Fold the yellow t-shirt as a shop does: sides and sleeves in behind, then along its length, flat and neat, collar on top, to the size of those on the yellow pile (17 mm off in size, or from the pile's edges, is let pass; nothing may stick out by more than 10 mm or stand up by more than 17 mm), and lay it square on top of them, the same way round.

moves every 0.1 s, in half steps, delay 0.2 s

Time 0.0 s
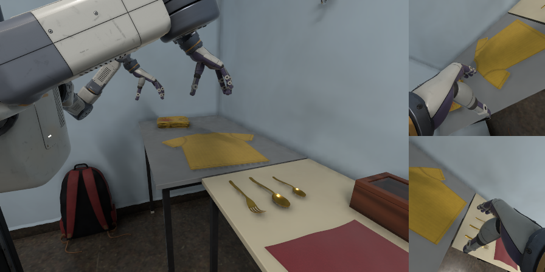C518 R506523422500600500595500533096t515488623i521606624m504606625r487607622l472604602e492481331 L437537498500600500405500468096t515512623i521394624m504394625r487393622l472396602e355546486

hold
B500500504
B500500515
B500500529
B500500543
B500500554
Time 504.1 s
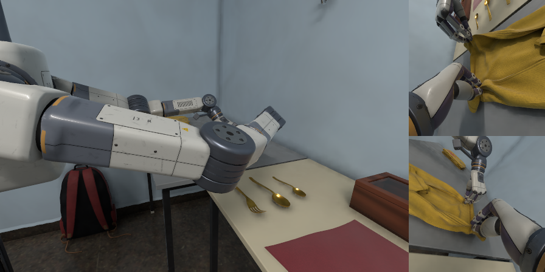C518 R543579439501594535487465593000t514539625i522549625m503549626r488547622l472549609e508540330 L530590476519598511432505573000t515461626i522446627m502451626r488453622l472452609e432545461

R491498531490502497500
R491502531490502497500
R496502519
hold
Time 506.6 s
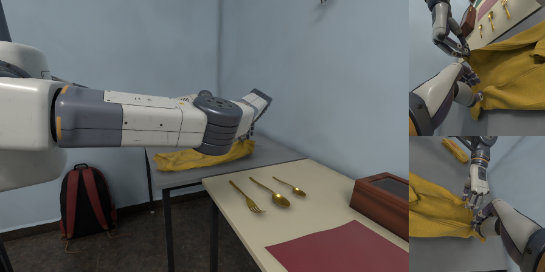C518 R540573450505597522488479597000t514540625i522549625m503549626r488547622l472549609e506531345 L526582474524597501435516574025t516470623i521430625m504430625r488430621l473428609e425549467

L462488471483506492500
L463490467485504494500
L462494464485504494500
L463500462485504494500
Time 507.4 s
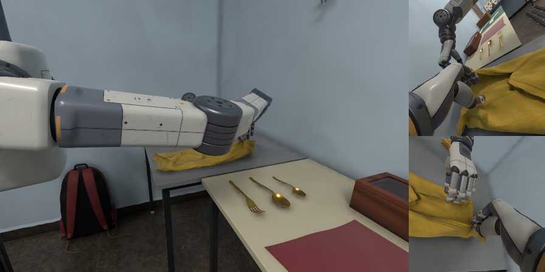C518 R540573450505597522488479597000t514540625i522549625m503549626r488547622l472549609e506531345 L511579460533592478443538573037t515479624i521427626m504427626r488427622l473424609e408565469

L487514475490504497500
L491512478491502496500
hold
L498502496
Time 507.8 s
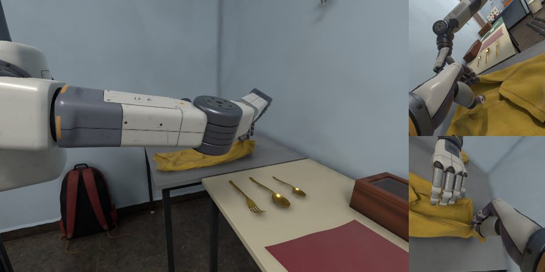C518 R540573450505597522488479597000t514540625i522549625m503549626r488547622l472549609e506531345 L508581454535589471446545571037t515479624i521427626m504427626r488427622l473424609e405569467

hold
hold
L506498495t500505500i500495500m500495500r500495500l500495500
L511496488t500513500i500487500m500488500r500488500l500490501
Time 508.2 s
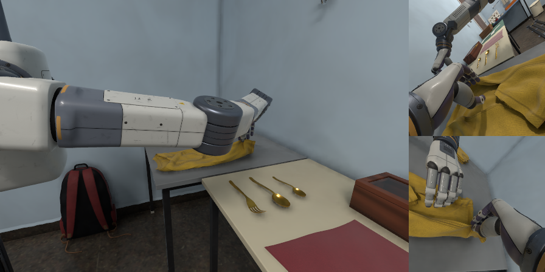C518 R540573450505597522488479597000t514540625i522549625m503549626r488547622l472549609e506531345 L507582452536588469446547570037t515479624i521427626m504427626r488427622l473424609e404571466

L514496485498500499500r500488500
L514498485
L514498485l500497499
L515500484498500499500m500499500
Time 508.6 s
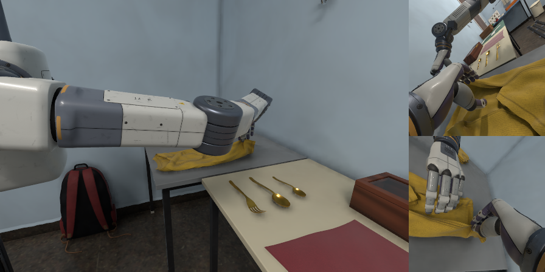C518 R540573450505597522488479597000t514540625i522549625m503549626r488547622l472549609e506531345 L510581449537587468447548570059t515490625i521416626m504416626r488415622l472414610e405571465

L514502485
L511506486
L510508487498500499500
L507510490
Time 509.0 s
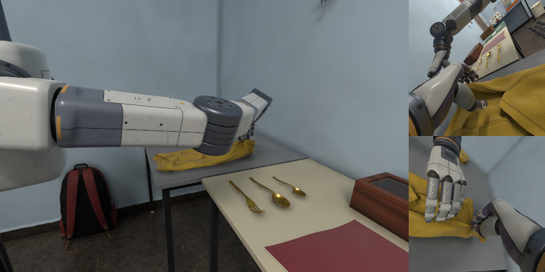C518 R540573450505597522488479597000t514540625i522549625m503549626r488547622l472549609e506531345 L513582446537587468447548570062t515492624i521414626m504415626r488414622l472412609e408571463

L506510492
L504512495
L502514497498500499500
L502512497
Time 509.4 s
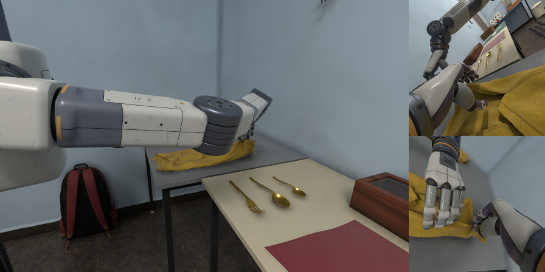C518 R540573450505597522488479597000t514540625i522549625m503549626r488547622l472549609e506531345 L514584444538587467447549569063t515492624i521414626m504415626r488414622l472412609e409572462

L503506492
L504502488
L505500484
L506500482
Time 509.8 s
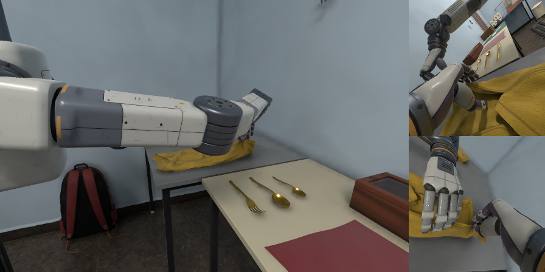C518 R540573450505597522488479597000t514540625i522549625m503549626r488547622l472549609e506531345 L515585443538586466447550569063t515492624i521414626m504415626r488414622l472412609e409573461

L507500480
L507500480
L506500485
L505500486
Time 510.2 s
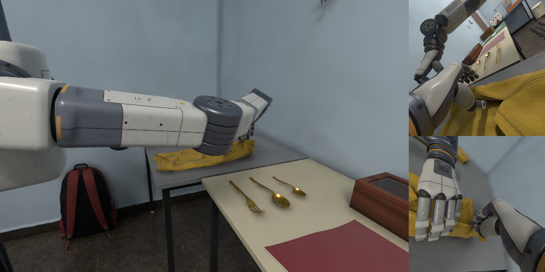C518 R540573450505597522488479597000t514540625i522549625m503549626r488547622l472549609e506531345 L516585439538586466448550569063t515492624i521414626m504415626r488414622l472412609e410573459

hold
hold
hold
hold
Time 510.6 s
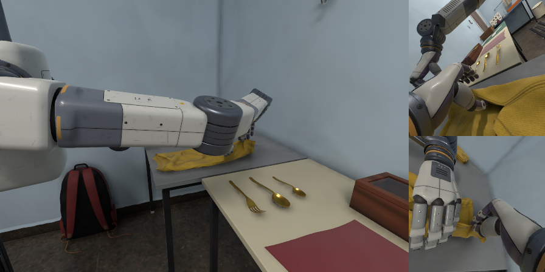C518 R540573450505597522488479597000t514540625i522549625m503549626r488547622l472549609e506531345 L517585437538586466448550569063t515492624i521414626m504415626r488414622l472412609e411574458

L499500502t500498500i500502500m500503500r500502500l500502500
L498500503t500495500i500504500m500505500r500505500l500506500
L498500503i500504500m500505500
L496500502t500495500i500504500m500505500r500505500l500505500
L496500502t500496500i500505500m500505500r500505500l500506500
L496500502t500496500i500505500m500505500r500505500l500506500
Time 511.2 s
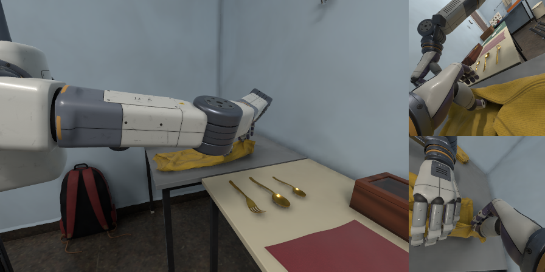C518 R540573450505597522488479597000t514540625i522549625m503549626r488547622l472549609e506531345 L517585437538586467448550569054t515488624i521418626m504419626r488418622l472418609e410574459

L496500505t500496500i500505500m500506500r500505500l500506500
L496502505t500496500i500505500m500506500r500505500l500506500
L498502503t500496500i500505500m500506500r500505500l500506500
L496500502t500496500i500506500m500506500r500506500l500505500
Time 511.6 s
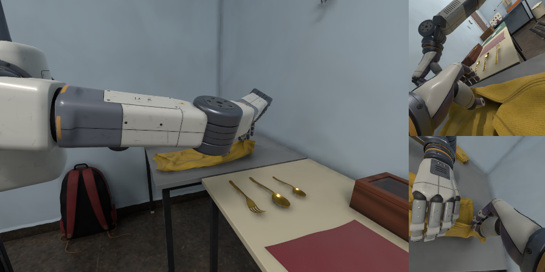C518 R540573450505597522488479597000t514540625i522549625m503549626r488547622l472549609e506531345 L516586438538586466448550569042t515483624i521425626m504427626r488425622l472426609e409574459

L496500502t500495500i500506500m500506500r500506500l500505500
L496502505t500495500i500506500m500506500r500506500l500505500
L496502505t500495500i500506500m500506500r500506500l500505500
Lt500495500i500506500m500506500r500506500l500505500
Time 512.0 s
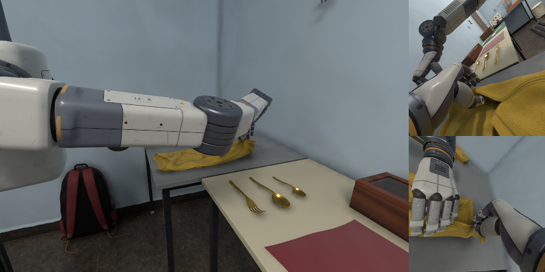C518 R540573450505597522488479597000t514540625i522549625m503549626r488547622l472549609e506531345 L515586438538586466448550569031t515479625i521431626m504434626r488431622l472432609e409574459

L496500502t499495500i500506500m500506500r500506500l500505500
L496500502t499495500i500506500m500506500r500506500l500505500e494498508
L496500502t500494500i500506500m500506500r500506500l500505500
L498500503t500494500i500506500m500506500r500506500l501505500
